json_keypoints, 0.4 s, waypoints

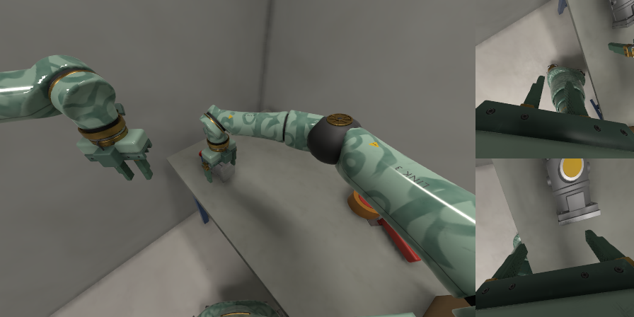R 540 35 115, 0 0 -100, 68 -73 0, 105. L 416 230 258, 0 0 -100, 0 -100 0, 37. Base. Head -3 46. Camera 156 -4 570, 70 -4 -72, -5 -100 0
{"right": {"points": [539.9, 35.3, 234.7, 497.0, 80.9, 114.6, 582.5, -11.0, 114.7]}, "left": {"points": [416.2, 230.3, 378.3, 415.9, 201.5, 258.4, 416.0, 258.2, 258.2]}, "base": [0.0, 0.0, 0.000], "head": [-0.054, 0.800]}

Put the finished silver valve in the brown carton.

{"right": {"points": [540.6, 35.3, 234.3, 497.5, 80.8, 114.3, 583.0, -11.0, 114.3]}, "left": {"points": [416.9, 230.1, 378.1, 416.5, 201.4, 258.2, 416.6, 258.1, 258.0]}, "base": [33.9, 19.1, -0.006]}
